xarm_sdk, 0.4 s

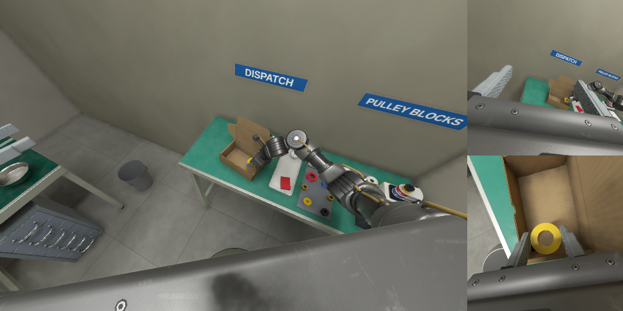R 568 -176 93, 34 33 -88, 69 -72 0, 51. L 438 421 517, 77 -63 -7, -61 -77 16, 110. Base. Head -9 54. Camera 123 -11 783, 58 -9 -81, -15 -99 0
right.set_servo_cartesian([567.7, -175.9, 93.5, -179.8, -28.1, 43.5])
right.set_gripper_position(391)
left.set_servo_cartesian([438.3, 420.7, 516.7, 113.9, -80.0, 27.3])
left.set_gripper_position(850)
base.move(0.0, 0.0, 0.0)
head.move(-8.9, 54.0)

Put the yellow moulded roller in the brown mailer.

right.set_servo_cartesian([572.1, -171.1, 40.7, -179.9, -28.2, 43.5])
right.set_gripper_position(363)
left.set_servo_cartesian([438.1, 420.4, 516.9, 114.0, -80.0, 27.2])
base.move(0.1, 0.0, 0.0)
